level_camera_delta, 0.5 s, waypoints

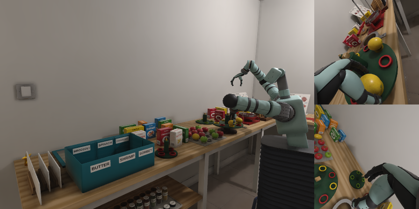R 718 66 1679, 0 100 0, -83 0 56, 55, tips 13 5 104, 18 73 105, 3 73 105. L 628 370 1500, 0 100 0, -11 0 -99, 59, tips 13 -3 105, 18 -74 106, 3 -75 105. Base. Camera 479, 0 15 99, 100 -1 0

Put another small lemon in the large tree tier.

R500500500500500500501t500500500i500500500m500500500 L441458472500499500502t500501500i500498500m501499500 B500500500
